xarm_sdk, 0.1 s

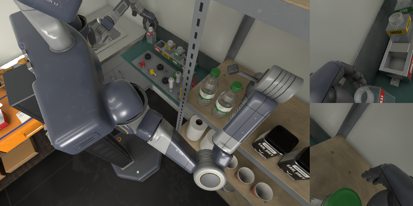R 493 -355 1230, 0 0 -100, 94 34 0, 96, tips 15 -12 123, 21 106 124, 4 106 125, -13 107 122, -28 104 102. L 576 457 1025, 0 0 -100, -84 54 0, 44, tips 15 -16 124, 24 -75 125, 6 -75 125, -10 -41 66, -21 -39 59. Base. Camera 59 -432 1744, 23 43 -87, 82 -57 -7
right.set_servo_cartesian([493.3, -355.1, 1230.3, -179.7, 0.0, 109.7])
right.set_gripper_position(850)
right.move_thumb(14.9, -12.0, 123.1)
right.move_index(21.1, 105.6, 124.2)
right.move_middle(3.9, 106.3, 125.3)
right.move_ring(-12.6, 106.7, 121.6)
right.move_little(-28.1, 104.4, 102.2)
left.set_servo_cartesian([576.2, 457.2, 1025.3, -180.0, -0.2, -122.5])
left.set_gripper_position(391)
left.move_thumb(15.1, -16.2, 124.3)
left.move_index(23.7, -75.3, 125.4)
left.move_middle(5.8, -75.4, 125.2)
left.move_ring(-9.6, -40.5, 66.0)
left.move_little(-21.0, -39.5, 59.3)
base.move(0.0, 0.0, 0.0)

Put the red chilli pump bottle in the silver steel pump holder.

right.set_servo_cartesian([493.2, -354.9, 1230.3, -179.7, 0.0, 109.6])
left.set_servo_cartesian([576.4, 457.6, 1025.5, -180.0, -0.1, -122.5])
left.set_gripper_position(322)
left.move_thumb(15.1, -20.2, 124.3)
left.move_index(23.7, -70.2, 125.4)
left.move_middle(5.8, -70.4, 125.2)
left.move_ring(-9.6, -40.6, 65.5)
left.move_little(-20.7, -39.4, 59.3)
base.move(0.1, -0.1, 0.0)
